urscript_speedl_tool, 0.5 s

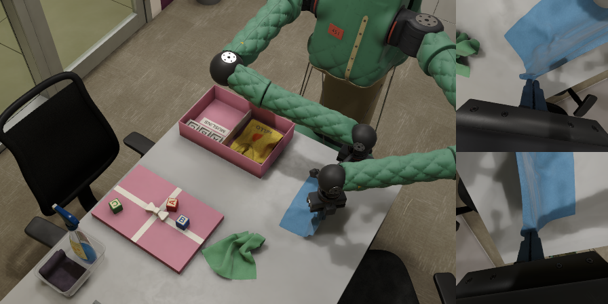R 438 1435 1015, 0 100 0, -83 0 56, 2. L 316 1411 836, 0 100 0, 98 0 19, 2. Base. Camera 2324, 1 79 61, 100 -1 0

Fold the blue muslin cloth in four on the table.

speedl(in_tool([0.002, -0.050, 0.039, 0.00, 0.00, 0.00]), a=5) # right
rq_move(255) # right
speedl(in_tool([-0.036, 0.035, 0.039, 0.00, 0.00, 0.00]), a=5) # left
rq_move(255) # left
set_base([0.000, 0.000, 0.000])
